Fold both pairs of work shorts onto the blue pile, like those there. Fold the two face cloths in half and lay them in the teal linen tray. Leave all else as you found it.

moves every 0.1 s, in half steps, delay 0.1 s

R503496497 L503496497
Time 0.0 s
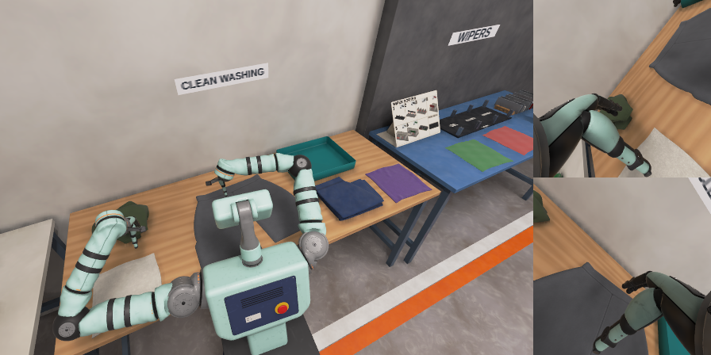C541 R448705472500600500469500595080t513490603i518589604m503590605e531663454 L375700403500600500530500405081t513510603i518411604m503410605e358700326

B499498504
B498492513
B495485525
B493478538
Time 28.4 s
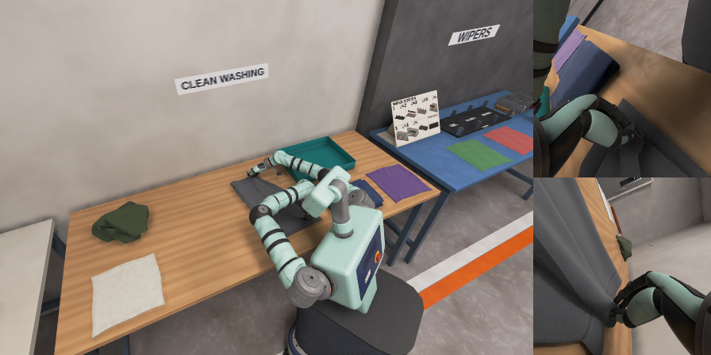C541 R475757550452585521419466453010t513528604i518551605m503551605e576731517 L551758471472595489412470462008t513471604i518450605m504450605e492696419

R507494499t500498500 L503496500503496495500t500502500i500498500m500498500
R504494499t500496500i500505500m500505500 L503496500503498495500t500504500i500494500m500494500
R504496499t500498500 L504498499501498494500t500502500i500497500m500497500
R506496498t500495500i500505500m500505500 L504498499502498496500t500506500i500494500m500494500
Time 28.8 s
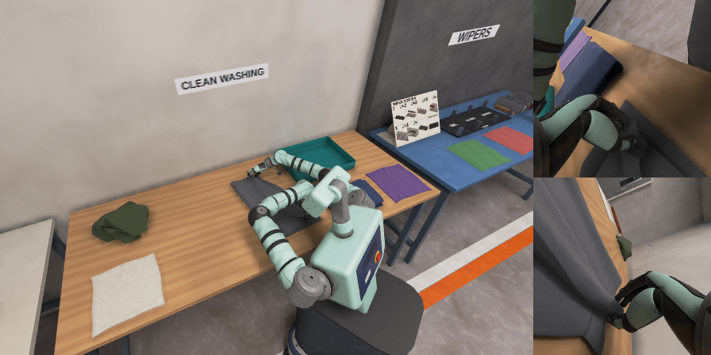C541 R476757551452585521418466453022t512522604i518556605m503556605e577731517 L552758472476597490412474460020t512477605i518445605m504445605e490697418

R507494499t500497500i500503500m500503500 L506498501503498495500t500502500i500498500m500498500
R507494499t500494500i500505500m500505500 L506498501503498495500t500506500i500494500m500494500
R508494501t500497500i500503500m500503500 L506498501502496496500t500502500i500498500m500498500
R517492504t500496500i500504500m500504500 L514496504504496492500t500505500i500495500m500495500
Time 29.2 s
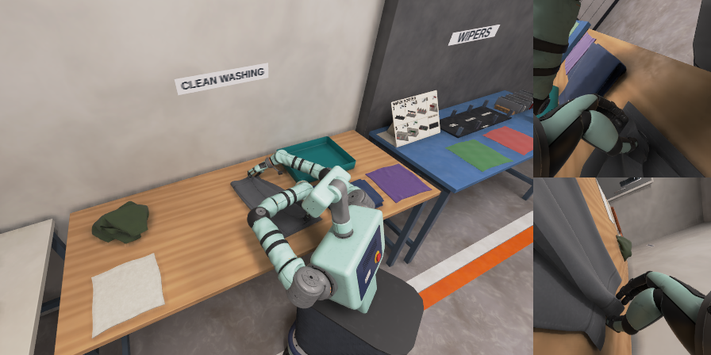C541 R477756551452585521419466453031t512517604i518561605m503561605e578731517 L553758473480598491412478458030t512482605i518439605m503440605e490699418

R526492510 L524494507507496489500t500502500i500498500m500498500
R530492511t501497500i500503500m500503500 L528492508507494489500t500504500i500497500m500496500
R532490510t501497500 L529492510505494488500m500498500
R532490510i500502500m500502500 L527494511507494486500t501503500i500497500m500497500
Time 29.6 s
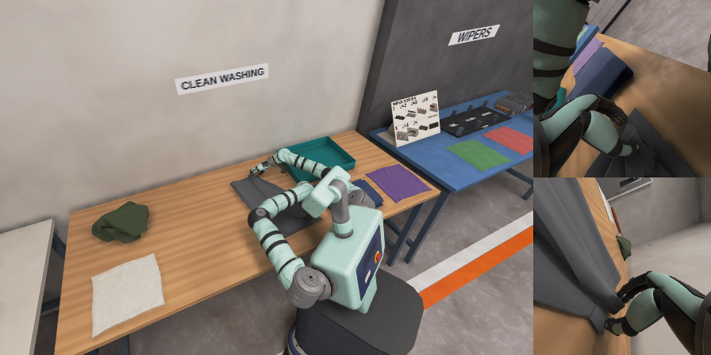C541 R482756554452585522418466453039t512514604i518565605m503565605e582731518 L558757475487599494412486454038t512486605i518435605m503435605e490700418

R529488510t500497500i500502500m500502500 L523490509508494488500
R525474502505500496500i500503500m500502500 L509472505505494491500t500503500i500497500m500497500
R519458492510500490500t500498500m500502500e516466510 L494454502503492495500
R517450486511502488500t500497500i500503500m500503500e515458511 L484448500503492497500t500503500i500497500m500497500e487470490
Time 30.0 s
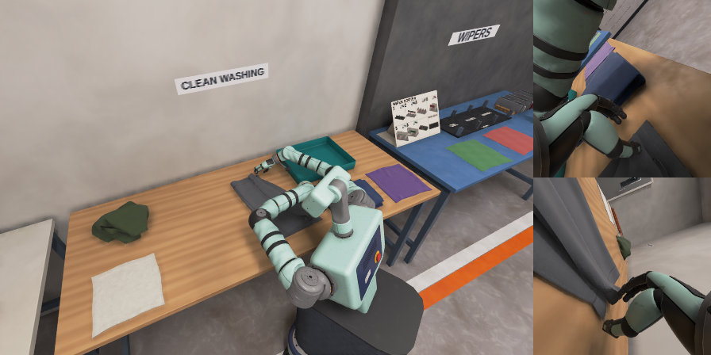C541 R488753556453585523418467453044t513511604i518568605m503568605e587729519 L562754478496600498414495450044t513489605i518432605m503432605e490702419

R517450486511502488500e512464508 L483448501502492496500e485472489
R517450489511500488500t500497500i500503500m500503500e508466506 L486446501502492496500t500503500i500497500m500497500
R517454489510502490500e507468505 L482448500503492497500
R521462488504508492500t500498500e515470503 L460462492503486497500t500502500
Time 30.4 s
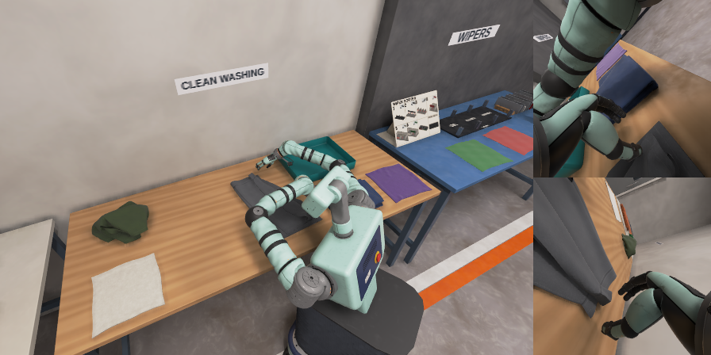C541 R492743554461587531415479451050t513508604i518571605m503571605e592720522 L559743479499600499417499444050t513492605i518429605m503429605e488694416

R526468484498514494500i500501500m501501500 L439474483502478499500t500502500i500499500m500499500
R527472483495518494500 L430480478499476498500i500499500m500499500
R530472486492520494500t500499500i500501500m500501500 L425480479498476501500i500499500m500499500
R530474486492518494500m500501500 L427480480498474501500t500501500i500499500m500499500
